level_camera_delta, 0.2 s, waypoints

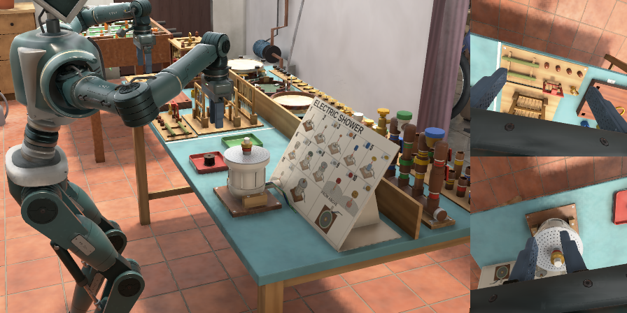R -52 532 1436, 0 100 0, -36 0 93, 32. L -335 538 2042, 0 100 0, -39 0 92, 110. Base. Camera 791, 0 41 91, 100 0 0

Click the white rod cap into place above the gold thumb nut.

done
